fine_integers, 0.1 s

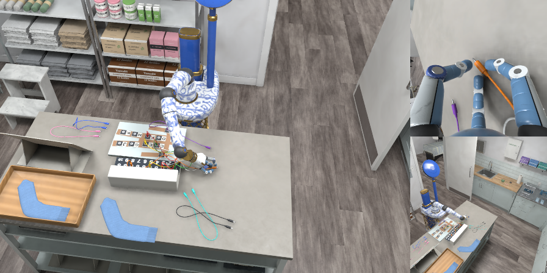R 589 231 25, -19 69 -70, 18 -67 -72, 24, tips 0 -20 147, 18 10 147, -17 10 147. Base. Camera 1857 306 1796, -64 -6 -76, -11 99 1
58856,23114,2516,-23260,-3127,1389,2448,0,-2023,14671,1774,1027,14709,-1747,969,14690,0,0,0

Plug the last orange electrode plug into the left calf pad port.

58774,23121,1887,-23273,-3029,1366,2444,0,-2075,14735,1773,1099,14706,-1742,961,14694,16,4,1
